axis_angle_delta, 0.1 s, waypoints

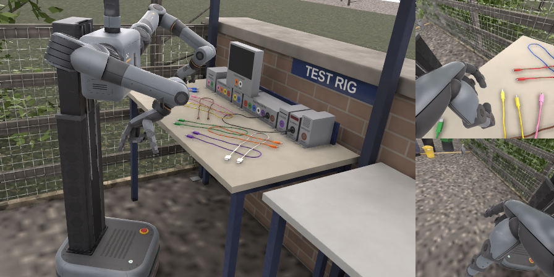R 280 -437 1021, 4 -46 -89, -97 19 -14, 71, tips 17 -13 122, 29 105 124, 6 44 75, -13 40 67. L 279 440 989, 5 47 -88, 97 19 15, 19, tips 17 -22 108, 26 -70 109, 6 -44 75, -13 -40 67. Base. Camera 595 -1511 1568, -8 91 -41, 99 12 7

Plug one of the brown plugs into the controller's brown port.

right position: 0.0 0.0 0.0; gripper: 7.1; thumb: 0.0 0.0 0.0; index: 0.0 0.1 0.0; middle: 0.0 0.0 0.0; ring: 0.0 0.0 0.0
left position: 0.0 0.0 -0.1; gripper: 1.8; thumb: 0.0 0.0 0.0; index: 0.0 0.0 0.0; middle: 0.0 0.0 0.0; ring: 0.0 0.0 0.0
base: 1.3 0.1 12.2
